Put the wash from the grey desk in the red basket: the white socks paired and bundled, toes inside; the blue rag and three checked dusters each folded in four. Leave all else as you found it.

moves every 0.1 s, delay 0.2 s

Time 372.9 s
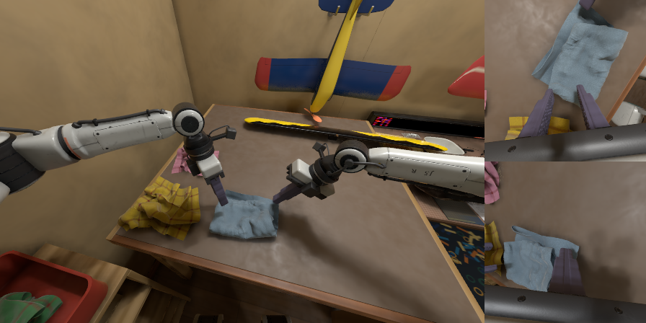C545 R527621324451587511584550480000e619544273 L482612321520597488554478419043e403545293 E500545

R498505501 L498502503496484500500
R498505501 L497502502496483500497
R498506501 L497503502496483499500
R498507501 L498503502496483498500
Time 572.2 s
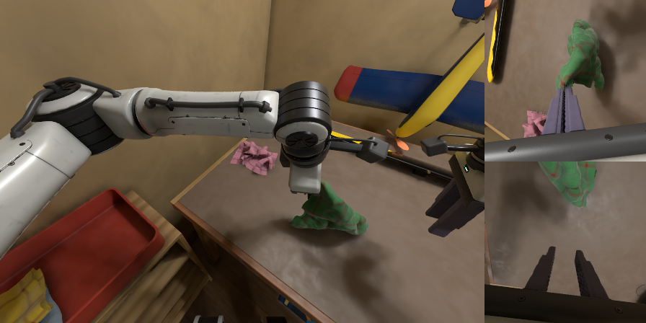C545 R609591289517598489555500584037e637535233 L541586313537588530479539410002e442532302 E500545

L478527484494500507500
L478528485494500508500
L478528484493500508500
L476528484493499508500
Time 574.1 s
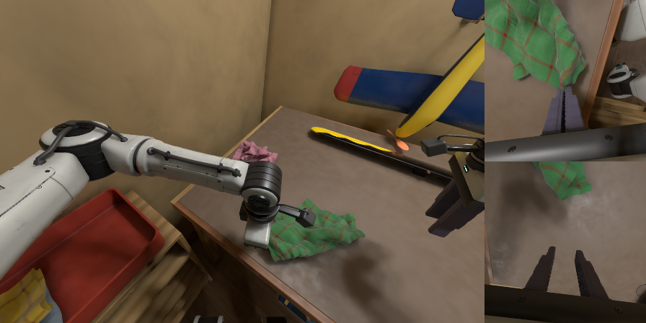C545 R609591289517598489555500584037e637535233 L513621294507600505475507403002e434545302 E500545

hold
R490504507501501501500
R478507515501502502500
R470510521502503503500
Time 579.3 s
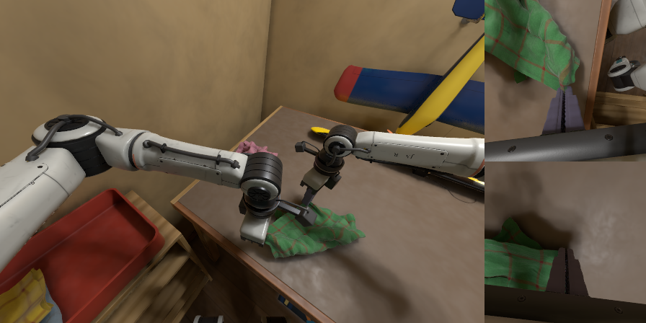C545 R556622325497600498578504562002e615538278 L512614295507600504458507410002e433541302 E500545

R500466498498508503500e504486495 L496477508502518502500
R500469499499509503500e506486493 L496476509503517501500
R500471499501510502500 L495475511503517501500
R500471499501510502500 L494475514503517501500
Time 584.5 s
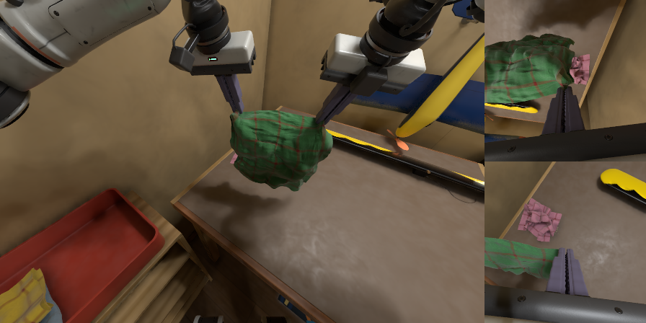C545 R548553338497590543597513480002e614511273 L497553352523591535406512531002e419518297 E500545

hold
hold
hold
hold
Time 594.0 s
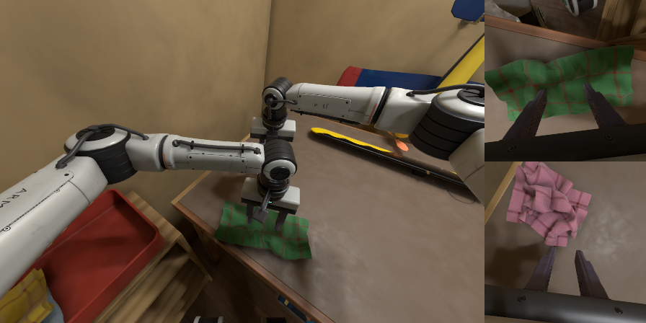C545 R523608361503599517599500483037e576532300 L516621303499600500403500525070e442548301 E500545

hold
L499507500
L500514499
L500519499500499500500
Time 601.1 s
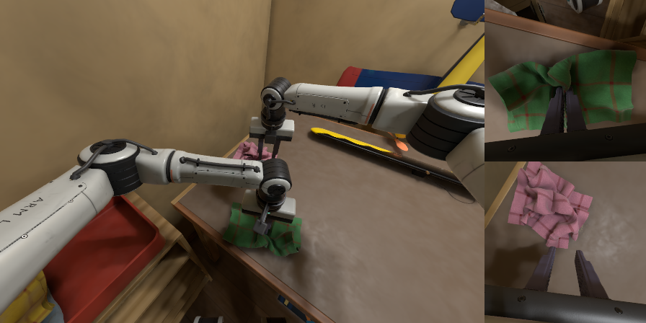C545 R523608361503598517599500483037e577532299 L516631303500600500403500523004e442554301 E500545

L500458501
L500458500e500476503
L498459500500499501500e499476502
L495458500500496501500e496477502
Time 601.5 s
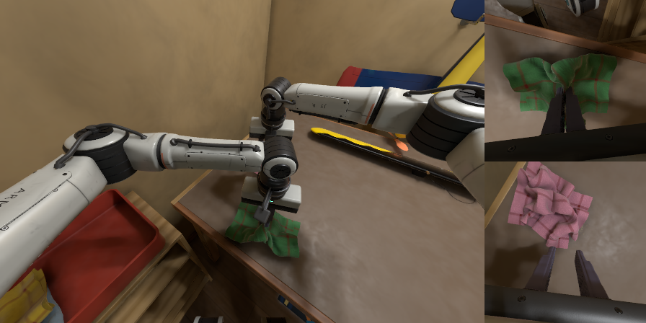C545 R523608361503598517599500483037e577532299 L516612303500600500403500523003e441545302 E500545

L492459500499494500500e493479502
L490463500499493500500e493482500
L491469500500493500500e494483499
Re500501500 L495485499
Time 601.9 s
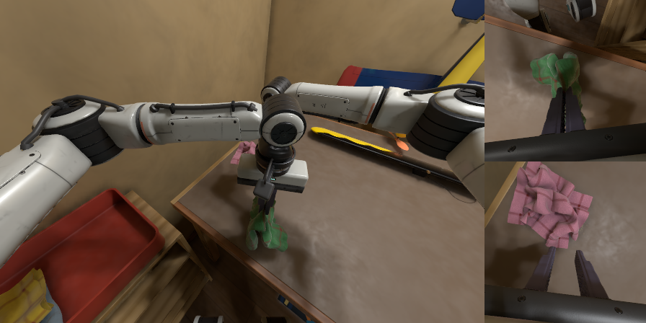C545 R523608361503598517599500483037e577532300 L512594303500600500401500514003e438536302 E500545

L499495500
hold
hold
hold
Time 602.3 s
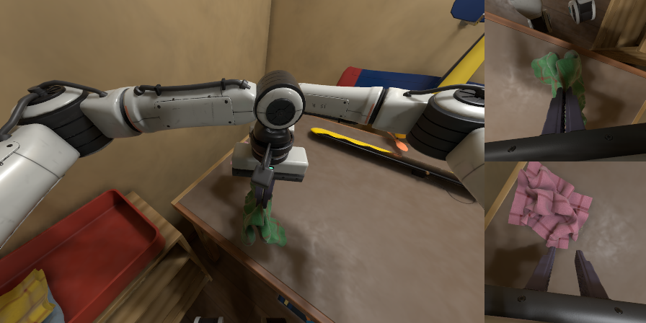C545 R523608361503598517599500483037e576532300 L511592303500600500401500512003e437532302 E500545

hold
hold
hold
hold
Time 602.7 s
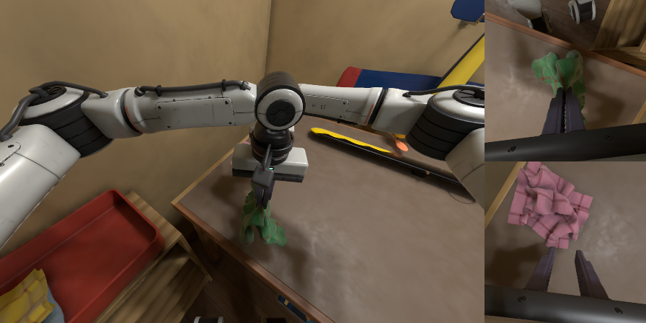C545 R523608361503598517599500483037e576532299 L512592303500600500401500512003e437532302 E500545

hold
hold
hold
hold
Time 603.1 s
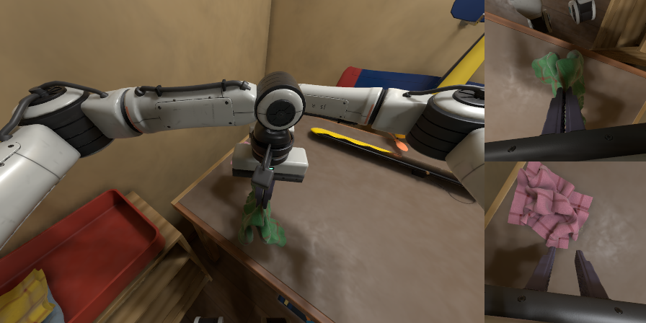C545 R523608361503598517599500483037e576532299 L512592303500600500401500512003e437532302 E500545

hold
hold
hold
hold
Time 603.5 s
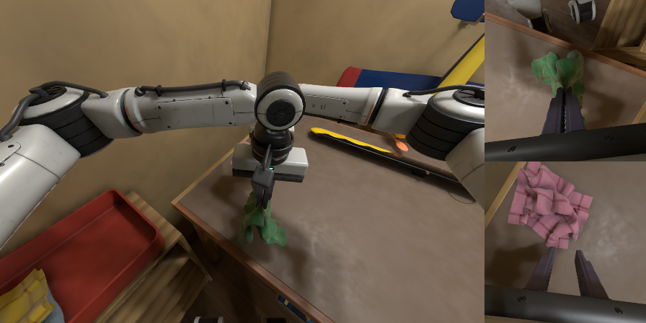C545 R523608361503598517599500483037e576532299 L512592303500600500401500512003e437532302 E500545

hold
hold
hold
hold
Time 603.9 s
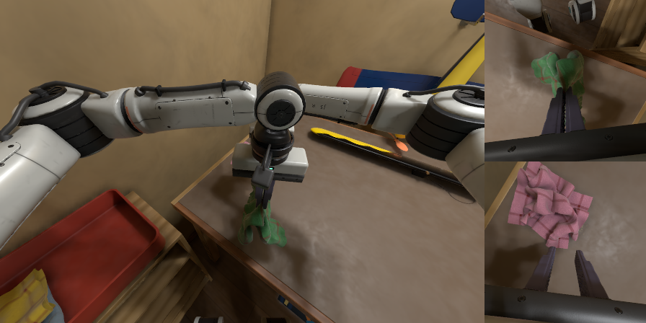C545 R523608361503598517599500483037e576532299 L512592303500600500401500512003e437532302 E500545

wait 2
L492498502501496498500
L482496505502493496500
L475495507503491495500
L471494509504489494500
L468494510505488493500
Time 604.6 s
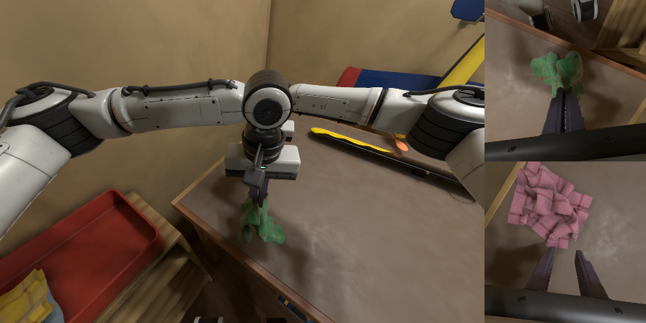C545 R523608361503598517599500483037e577532299 L506591304504600502400504505003e427533301 E500545

L465493510505487493500
L463493510506485493500
L462494511506485493500
L462495511505485493500
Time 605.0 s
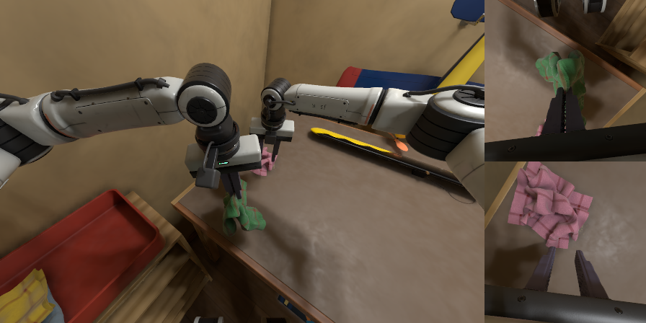C545 R523608361503598517599500483037e577532299 L490587309515598514403517484003e406534295 E500545

L463496510505485492500
L463498509504485492500
L464499509504486491500
L465501508503487490500
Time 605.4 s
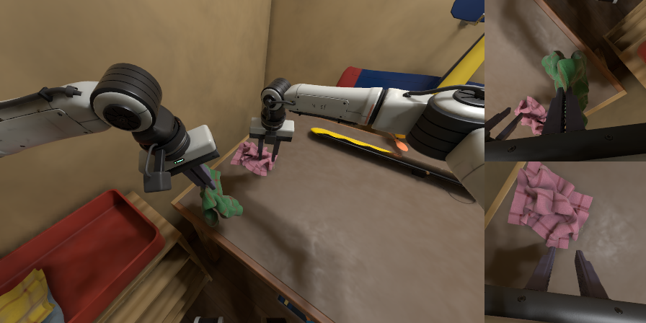C545 R523608361503598517599500483037e577532299 L475586313521595525410529467003e386537281 E500545

L464501509503487489500
L463502509503488489500
L464502508504488488500
L464502506504488488500
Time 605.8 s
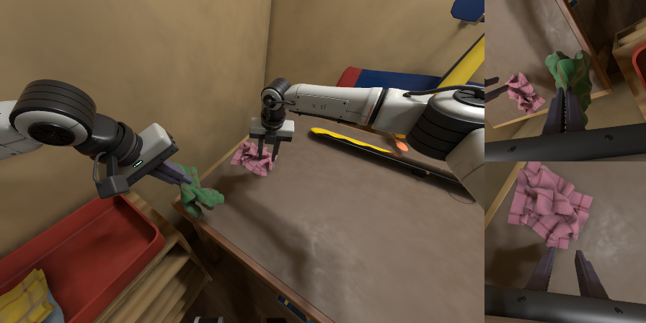C545 R523608361503598517599500483037e577532299 L457586318531588536427546450003e370540260 E500545

L464503504504488488500
L466504501504489488500
L466505497503490489500
L466509491502491489500
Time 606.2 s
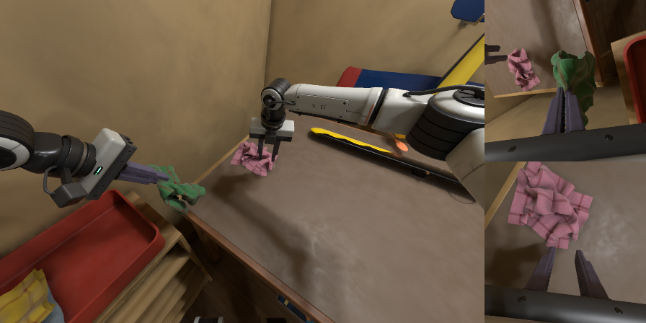C545 R523608361503598517599500483037e577532299 L443587320539580546444560443003e362538234 E500545

L465514485501492489500e503486446
L467516478501494492500
L472517472
L478518469
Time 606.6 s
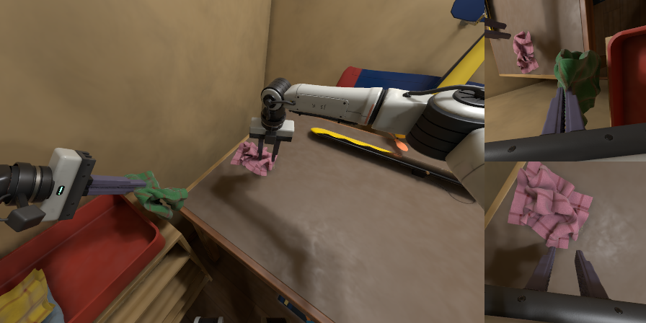C545 R523608361503598517599500483037e577532299 L426593313545571554464570438003e363531210 E500545

L482516472
L489509484
L497503495
hold
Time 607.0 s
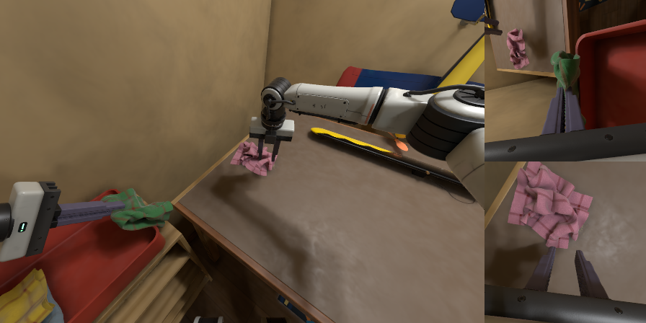C545 R523608361503598517599500483037e577532300 L418599302545571555464570438003e367527197 E500545

hold
L500500500500500499500
hold
hold
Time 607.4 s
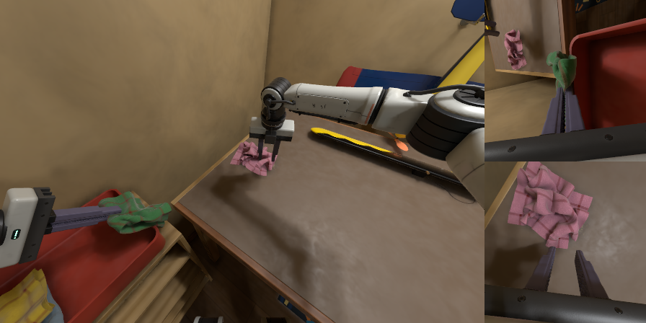C545 R523608361503598517599500483037e576532299 L418599302545571554464570438003e367527197 E500545

hold
L494506492500500501500
L488512483
L485516478500500501500
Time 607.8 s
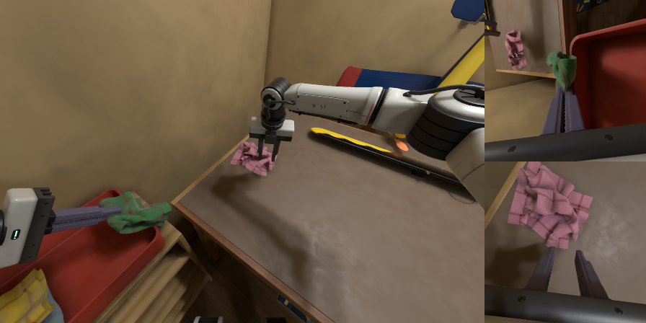C545 R523608361503598517599500483037e576532299 L417600302545571554464570438003e367527196 E500545

L484518477500500502500
L484520477499500503500
L485520479498500503500
L486520480498500503500
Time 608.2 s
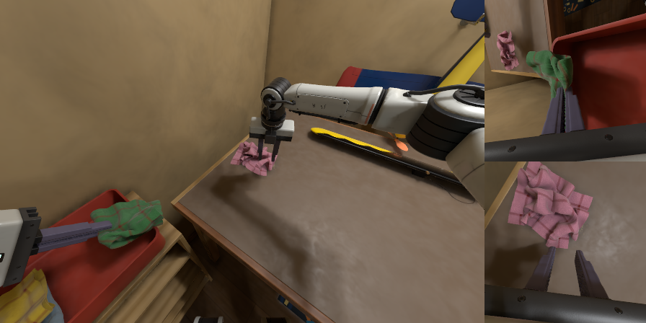C545 R523608361503598517599500483037e577532299 L411607292544572554463569438003e372527187 E500545

L486521480498500504500
L486522480498500504500
L486522479498500504500
L486521480498500505500
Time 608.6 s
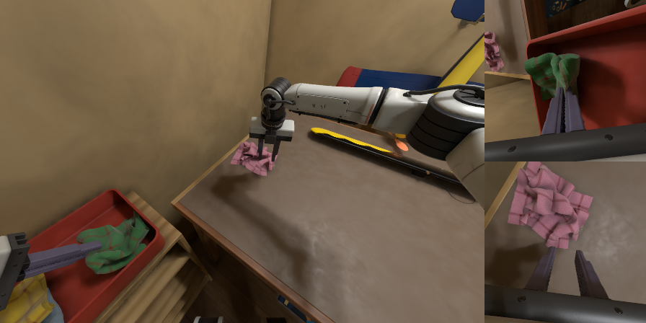C545 R523608361503598517599500483037e576532299 L403618282539576552459565436003e374527183 E500545

L488518483498500504500
L493511490499500502500
hold
hold
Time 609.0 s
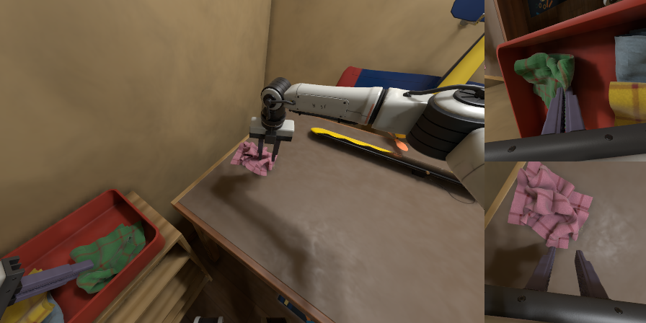C545 R523608361503598517599500483037e577532299 L399625275535579551455562435003e376528180 E500545

hold
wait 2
L500500501
hold
hold
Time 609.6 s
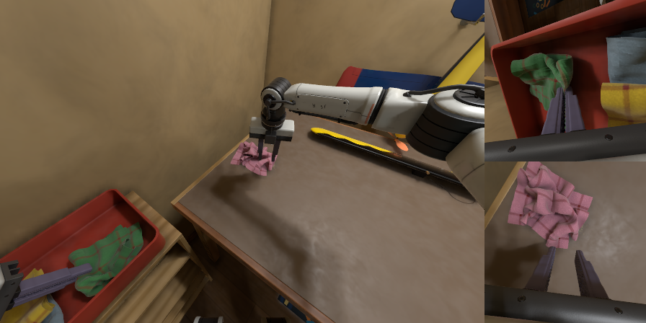C545 R523608361503598517599500483037e576532299 L399625275535579550455562435003e376528180 E500545

hold
R503498497 L504485505500500499500
R506497494499501501500 L508469511500500497500
R510496492 L511460515500500496500
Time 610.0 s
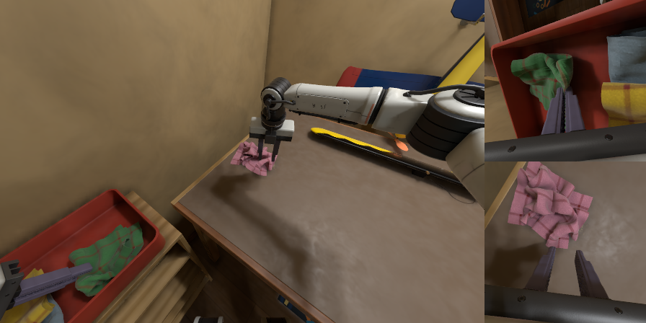C545 R524608360503598517599500483037e577532299 L399623276536579551455562435003e376527180 E500545

R513496490499501500500 L512456517500500496500
R516496487498501500500 L514456519500500497500
R520498484498502500500 L515458520500501498500
R525499480498502500500 L517460522500501498500
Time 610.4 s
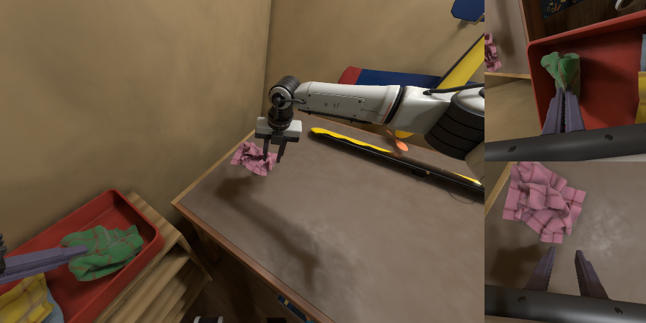C545 R529606356503599515598500481037e584530297 L404604283539577550458563435003e377523180 E500545

R529499477497502500500 L518462524500501498500
R530498476497502501500 L520470525
R529499475497501501500 L522479525501502500500
R527499475497501500500 L526487526500503501500
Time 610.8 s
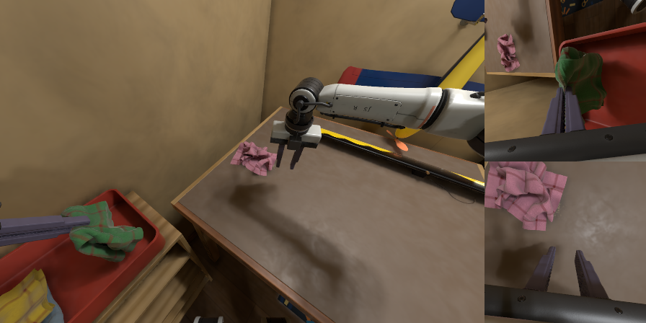C545 R543605345502599512598501478037e598529291 L414587295541577549458563435003e372522188 E500545

R525499475497502500500 L529493526499504502500
R524500474497502500500 L534496526499507503500
R523500474 L539497525499509504500
R522499475498501500500 L542497524499510505500
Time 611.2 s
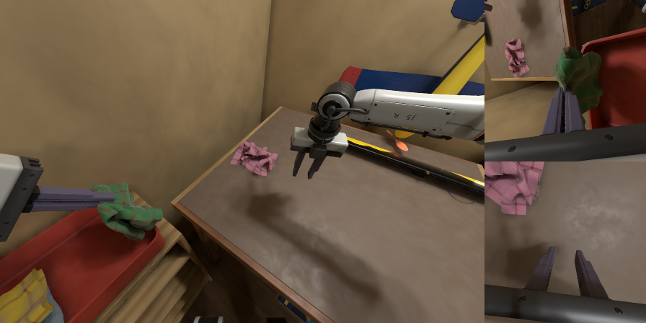C545 R554605333502600509597500476037e610529282 L428584306542580543449560438003e364526207 E500545

R520499477497501501500e519497480 L543498522500511505500
R518500480 L543499519500512504500
R516500483498501500500 L542499515500513502500
R515500487498501500500 L540499511500514501500
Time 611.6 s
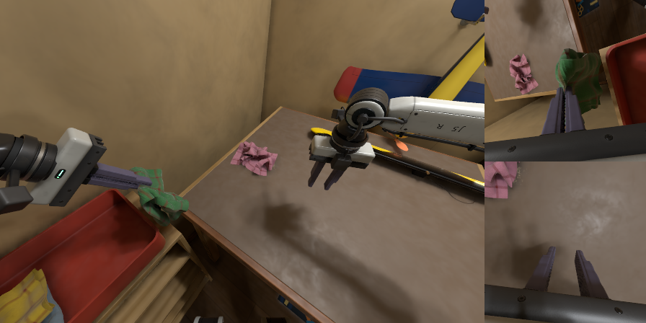C545 R562604323501600506597501475037e619529273 L447583315544583535435556448003e362540238 E500545

R513500489498500501500 L538501508500515500500e516513543
R512500490498500502500 L539502506501516499500e518511538
R511500491499500503500 L539502504501517499500
R510500492499500503500 L540502502500517499500
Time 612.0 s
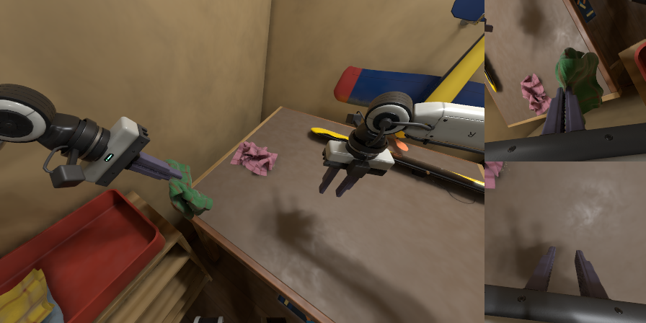C545 R568604318499600504597502474037e624530267 L464584319551583524425556465003e370548259 E500545

R509500493499500503500 L540503500500517498500
R508500494499500503500 L540503499500517498500
R508500494499500503500 L540504497500517498500
R508500494500500503500 L541504496500517498500
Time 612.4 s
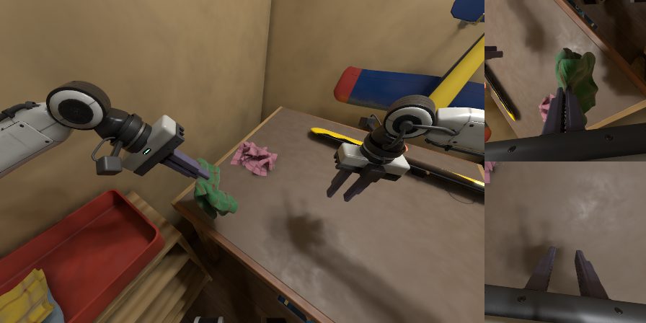C545 R572605316494600503596506474037e628531260 L480585319556582510420557483003e381553274 E500545

R507500495500500503500 L541504496500516498500
R507500495500499503500 L542506495500514498500e530506523
R507500495500500502500 L543507494501513497500e532505521
R507500495501500502500 L546509492501512495500e532510517
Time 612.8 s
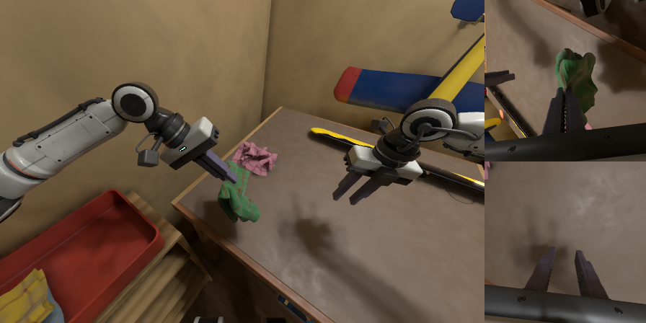C545 R575604313489599503596511475037e631532254 L501587316560580494420560504003e396557286 E500545

R506500496501500502500 L547512490501511494500e534513514
R506500497500500502500 L542512491500510495500e530513510
R505500498 L533509493500507495500
L518505495500504497500
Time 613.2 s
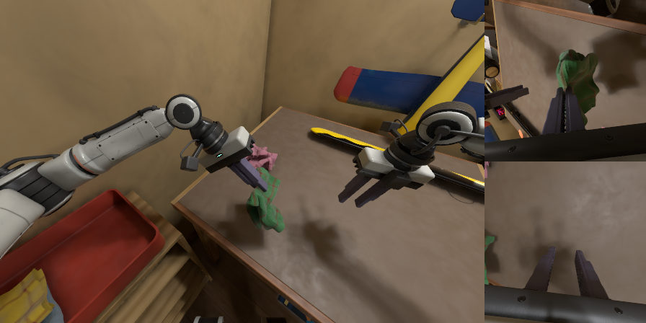C545 R578604311486599504596514475037e633533250 L520592312563576484426565517003e410561293 E500545

R500500499 L505501498
hold
hold
hold
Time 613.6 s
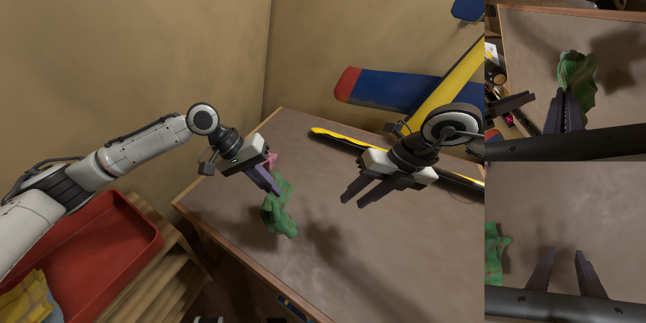C545 R578604311486599504596514475037e633534249 L523593311564575482428567519003e414563293 E500545

hold
hold
hold
hold
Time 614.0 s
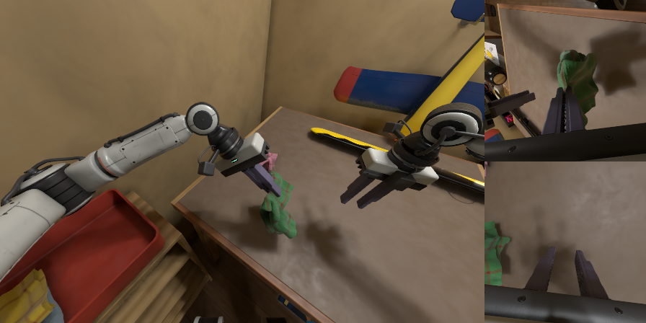C545 R578604311486599504596514475037e633534249 L523593311564575482428567519003e414563293 E500545

hold
hold
hold
hold
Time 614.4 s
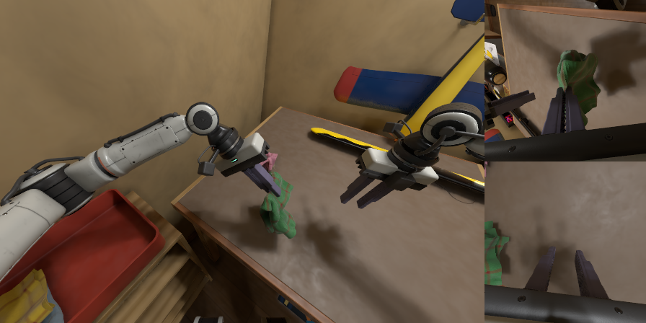C545 R578604311487599504596514475037e633534249 L523593311564575482428567519003e414563293 E500545

hold
hold
hold
hold
